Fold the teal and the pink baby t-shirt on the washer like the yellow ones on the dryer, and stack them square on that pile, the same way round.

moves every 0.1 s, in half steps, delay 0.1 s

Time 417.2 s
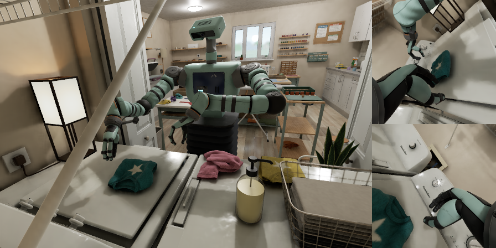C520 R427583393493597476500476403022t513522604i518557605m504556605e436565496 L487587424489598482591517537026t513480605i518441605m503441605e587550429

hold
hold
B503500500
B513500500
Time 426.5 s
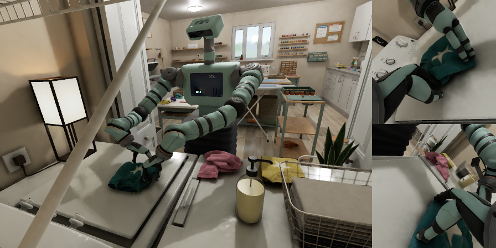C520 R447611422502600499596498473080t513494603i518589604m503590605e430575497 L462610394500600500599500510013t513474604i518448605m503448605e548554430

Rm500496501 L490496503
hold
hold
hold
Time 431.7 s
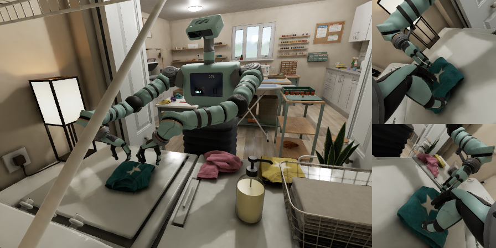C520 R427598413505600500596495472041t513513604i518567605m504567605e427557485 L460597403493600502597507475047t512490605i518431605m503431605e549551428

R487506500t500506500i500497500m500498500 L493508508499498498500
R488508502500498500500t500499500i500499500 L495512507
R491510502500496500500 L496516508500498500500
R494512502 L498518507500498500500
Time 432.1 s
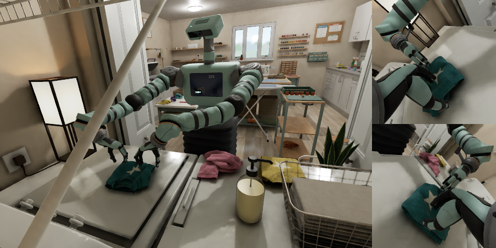C520 R424600413505600500596495474035t513517604i518564605m504565605e429554483 L458600404494600501597506476056t512495604i518427605m503426605e547551429

R498516504498498501500 L500518503
R501518504 L501518504
R503518503 L503520503
R503518503 L504520502
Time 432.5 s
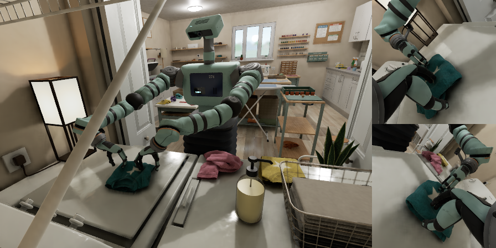C520 R423605413505600499597495475036t513515604i518564605m504564605e431552480 L457605404494600501597506477056t512495604i518427605m503426605e545553432

R504518505 L503518503
R506514508e518480481 L504514502
R506510508e519480482 L504510502
R506504508e512486490 L504504505
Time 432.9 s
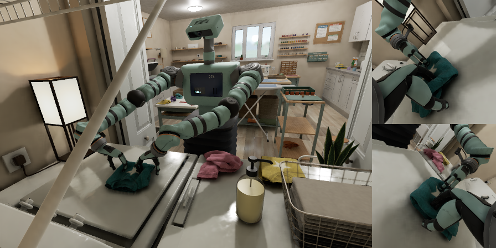C520 R422609413505600499597494475036t513515604i518564605m504564605e435547475 L457609404494600501597506477056t512495604i518427605m503426605e543554434

Re504496499 Li500500501
hold
hold
L504498502
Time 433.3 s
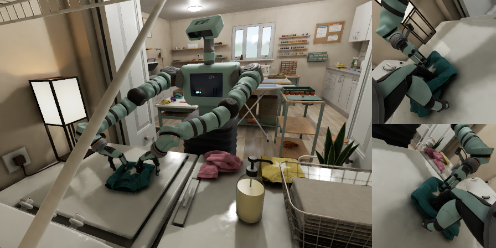C520 R422610413505600499597495475036t513515604i518564605m504564605e436545473 L457610404494600501597506477056t512495604i518426606m503426605e542555434

L504500502i500499500
R507498505
L505500503
R505498506 L504502502
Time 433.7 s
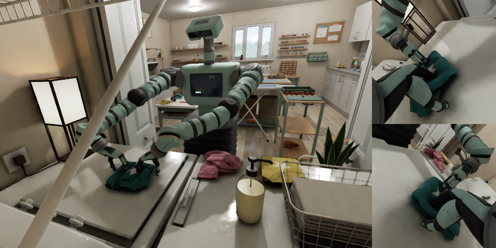C520 R423610413505600499597495475036t513515604i518564605m504564605e436546474 L456610404494600501597506477056t512495604i518426606m503426605e542555434

hold
R505498506
Ri500501500 Li500500499
R505498506i500501501
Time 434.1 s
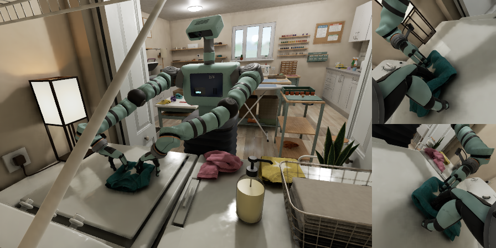C520 R423611413505600499597495475036t513515604i518564605m504564605e436547474 L456610404494600501597506477057t512495604i518426606m503426605e542555434

Rm500500501 L504502505
hold
hold
L504500502m501500501
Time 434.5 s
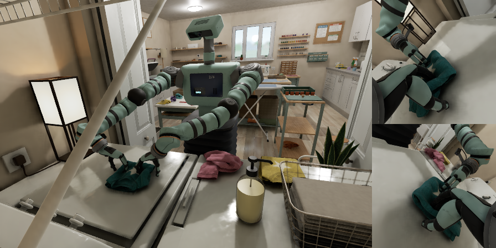C520 R423611414505600499597495475037t513515604i518564606m503564606e437545473 L456611404494600501597507477056t512495604i517426605m503426605e542555434

Li501499501
hold
Rt500501500i500497500m500497500 Lt500498500i500503501m500502500
R507498505t500505500i500494499m500494499 L503500503t500495500i500505500m500505500
R508498504i500494499 L501500504
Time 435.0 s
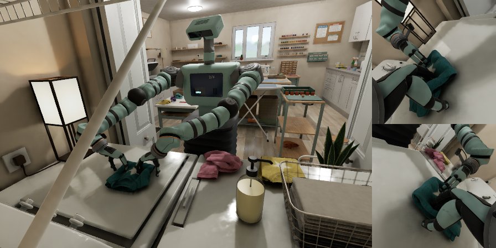C520 R423611414505600499597495475036t513515604i518563606m503564606e437545473 L456611404493600501597507477056t512495604i518427605m504427606e542555434

R510498502t500504500i500494500m500495500 L498500504t500495500i500504500m500505500
R510496502t500504500m500495500 L498500504t500495500i500505500m500505500
R508496504t500504500i500496500 L498500504i500505500m500505500
R507498502t500504500i500494500m500495500 L500500503t500496500i500505500m500505500
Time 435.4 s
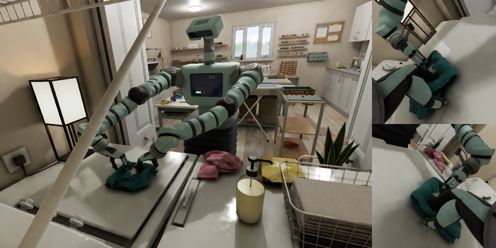C520 R424611413505600499597495475024t513520604i518557605m503557605e438543472 L455611405493600501597507477045t512489604i518432605m504432605e540554435

R508498501t500504500m500495500 L501500504t500496500i500505500m500505500
R510498502t500504500i500494500m500495500 L499500506t500496500i500505500m500505500
R510500502500500500500t500504500i500494500m500495500 L498500504t500496500i500505500m500505500
Rt500504500i500494500m500495500 L500502503t500496500i500505500m500505500
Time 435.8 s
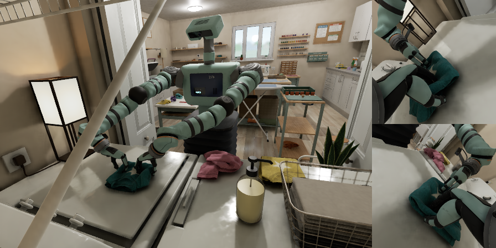C520 R425611413505600499597495475014t513525604i518551606m503552605e439543471 L454611405494600501597507477035t513485604i518436605m504437605e538553437

Rt500505500i500493500m500495500 Lt500496500i500505500m500505500
Rt500505500i500493499m500495500 L503500503t500496500i500505500m500506500
R503500503t500505500i500491498m500494500 Lt500496500i500505500m500506500
Rt500506500m500494500 Lt500496500i500505500m500506500
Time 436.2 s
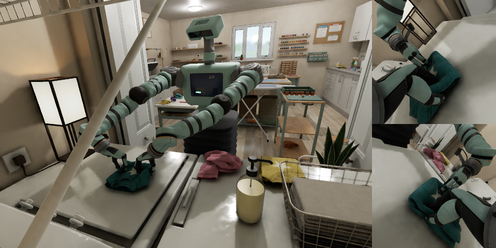C520 R426611413506600499597494475006t513528605i518546606m503547606e439543471 L453610405493600501597507477026t513480605i518440605m504442606e535552438

Ri500497499m500497499 L507502502t500495500i500505500m500506500
Rt500509498i499494498m500496498 Li500506500m500507499
Rt501516495i499490496m500493497 Lt500496500i500507500m500507499
Rt502524490i498484493m501490496 Lt500495500i500507500m500507499
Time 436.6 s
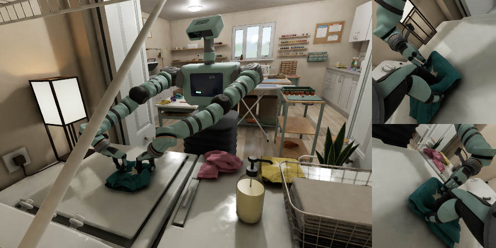C520 R426611413506600499597494475003t513528606i518543606m503545606e439543471 L453610405493600501597507477018t513476605i518444606m504447606e535552438

Rt503530486i497480490m501489494 Lt500495500i500503499m500505499
Rt503529487 Lt500494500m500501499
Lt500494500
Rm501490495 Lt500494500
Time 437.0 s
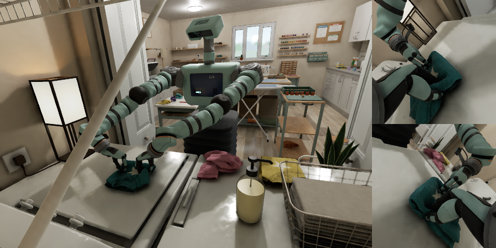C520 R426611413506600499597494475001t513529606i518543606m503544606e439543471 L453610405493600501597507477011t513471605i518446606m504449606e535552438

Lt500493499m500502499
Lt500492499
Lt500493499
Lt500493499i500502499m500502499
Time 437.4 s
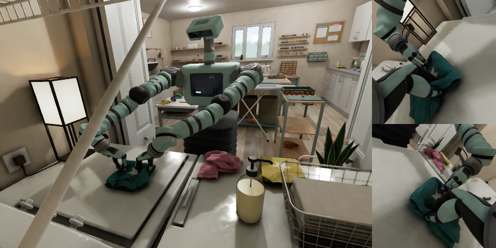C520 R426611413505600499597494475001t512529606i518543606m502544606e439543471 L453610405493600501597507477007t513466605i518445606m504448606e535552438

Lt501491497i499507498m500505498
Lt502483492i499513496m500508497
Lt503474487i499519493m500512495
hold
Li499518494
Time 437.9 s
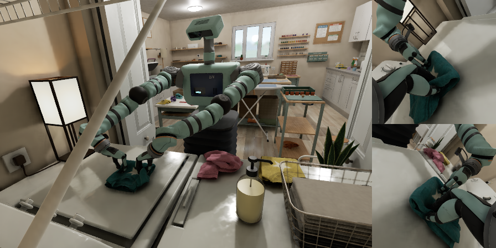C520 R426611413505600499597494475001t512529606i518543606m502544606e439543471 L453610405493600501597507477001t513461604i518447605m503448606e535552438

hold
L508502504
L511502507
L509502508
hold
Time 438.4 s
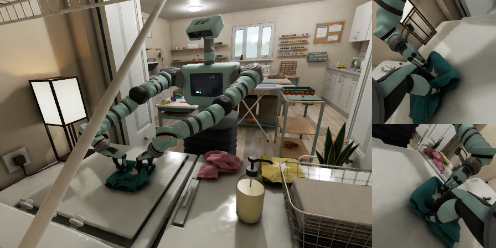C520 R426611413506600499597494475001t512529606i518543606m502544606e439543471 L453610406494600501597507477001t512461604i517447606m502448606e537553437

L508502504
hold
hold
L506502501
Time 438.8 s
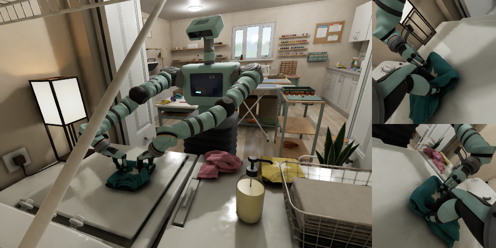C520 R426611413506600499597494475001t512529606i518543606m502544606e439543471 L454610407494600501597507477001t512461604i517447606m502448606e539554436

hold
R503496503
hold
hold
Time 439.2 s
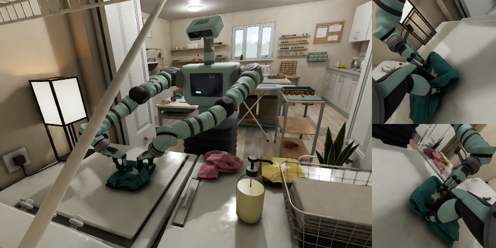C520 R426610413506600499597494475001t512529606i518543606m502544606e439543471 L454610406494600501597507477001t512461604i517447606m502448606e539554436

hold
R504496505
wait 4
Rt503526489i498483492m502492496
Rt502513494i499495497m501500498
Rt500498498i500509500m500510499
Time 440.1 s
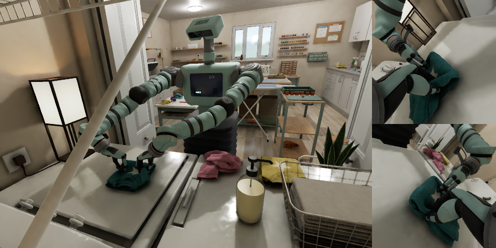C520 R426610413506600499597494475002t512530606i518543606m504544606e439543471 L454610406494600501597507477001t512461604i517447606m502448606e539554436

Rt500492499i500512499m500512499
Rt500490500i500513499m500512500
R505496503i500511499m500509501
Rt500497500i500508499m500506500
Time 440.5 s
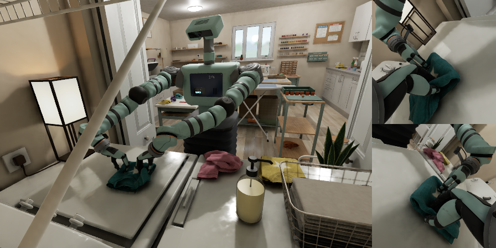C520 R425611413506600499597494475021t512523604i518556605m504557605e439543471 L454610406494600501597506477001t512462604i517447605m502449606e539554436

hold
Ri500499500
Ri500497501m500500501
Ri500496501m500499501
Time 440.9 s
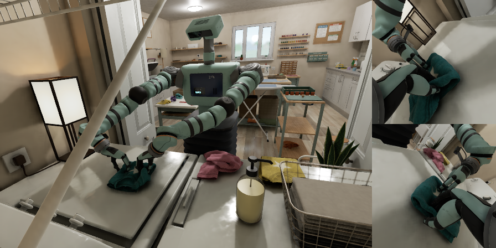C520 R425611412505600499597494475026t513521604i518560604m503561605e439543471 L454610406494600501597506477001t512462604i517447605m502449606e539554436

hold
Rm500498500
hold
hold
Rm500499500
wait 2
Rm500499500
hold
R505498503
hold
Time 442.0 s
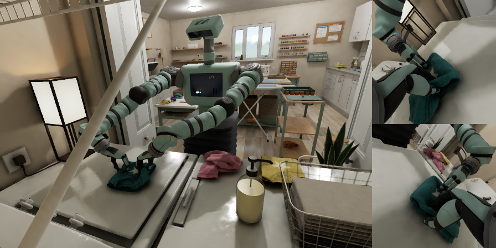C520 R426611412505600499597494475023t513521604i518557605m504557605e439543471 L454610406494600501597506477001t512462604i517447605m502449606e539554436

R505496503
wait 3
R504496502
R499494496496502498500m500500501
R494490492489504496500i500501501
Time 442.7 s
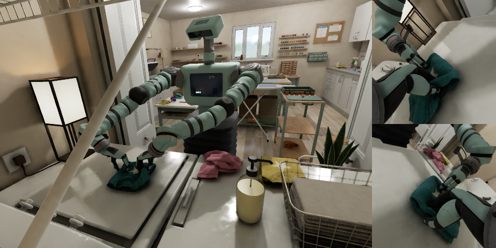C520 R426610412506600499597494475023t513521604i518557605m504557605e439543471 L454610406494600501597506477001t512462604i517447605m502449606e539554436

R492484491485506494500e471540531
R491476492481506492500e462554546
R491468502478504492500i500499499m500500499e460558555
R494464512479504493500
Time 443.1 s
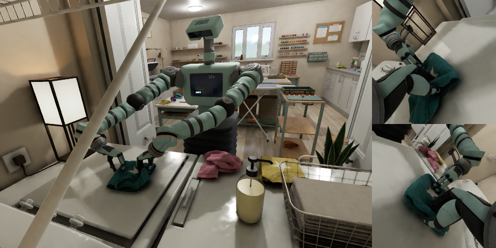C520 R423607409510599487595487473023t513521604i518558606m504557606e432553479 L454610406494600501597506477001t512462604i517447605m502449606e539554436

R499462521482504494500
R505462529485502494500
R509466531486498496500
R510474525490498498500
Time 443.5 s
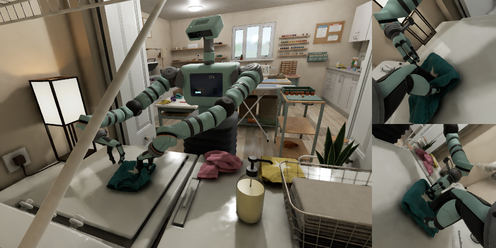C520 R423599413513596474594480473023t513521604i518557605m504557605e425564492 L454610406494600501597506477001t512462604i517448605m502449606e539554436

R507484515495498497500
R505494506
hold
hold
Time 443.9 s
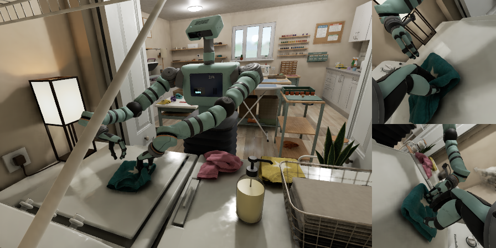C520 R424597416515594470594477475023t513521604i518557605m504557605e423568498 L454610406494600501597506477001t512462604i517448605m502449606e539554436

hold
hold
hold
R502496499
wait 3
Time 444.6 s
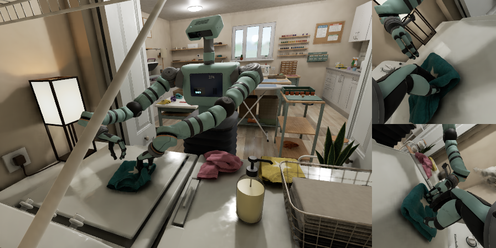C520 R423597416515594471594477475023t513521604i518557605m504557605e423568497 L454610406494600501597506477001t512462604i517448605m502449606e539554436

Rt500494500i500507500m500507500 Lt503480491i500514495m501508497
R502498499t500490500i500511500m500511500 L508500501t501500499i500501499m501497500
L510500500t500523501i501486500m501485500
R502496499 L510500500t500529500i500481500m501483499
R502496499 L511498501t500530499i501480500m501480499
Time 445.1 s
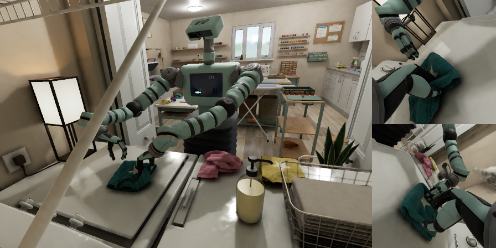C520 R423597415515594471594477475042t512513604i518567605m504567605e423567497 L454611406494600501597506477018t513472605i517442605m503441606e540555436

R502496499 L510494502t500516499i500484499m501485499
L510492502i500489499m500489499
R503498500501502502500 L511490501498500501500i500494499m500498500
L513486500495500504500i500498500m500503501
